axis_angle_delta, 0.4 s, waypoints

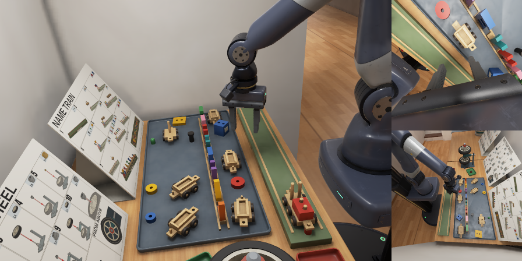R 373 -109 122, 0 0 -100, 91 -42 0, 52. Base. Camera 518 661 601, -1 -85 -52, -99 7 -10

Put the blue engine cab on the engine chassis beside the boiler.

position: 4.4 -14.9 -4.7; rotation: -0.04 0.00 -1.00 13.9
base: 0.0 0.0 0.0
